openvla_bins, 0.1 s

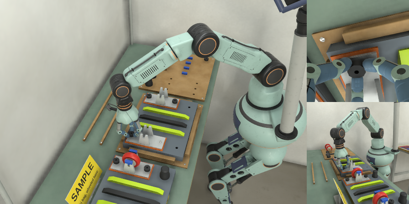R -93 131 1361, 12 76 64, 85 -41 32, 19, tips 0 -18 146, 13 9 146, -16 8 147. Base. Camera 1074, 1 -73 -68

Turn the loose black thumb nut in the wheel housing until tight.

128 128 128 128 128 128 10 128 122 130 133 132 131 122 132 131 128 128 128
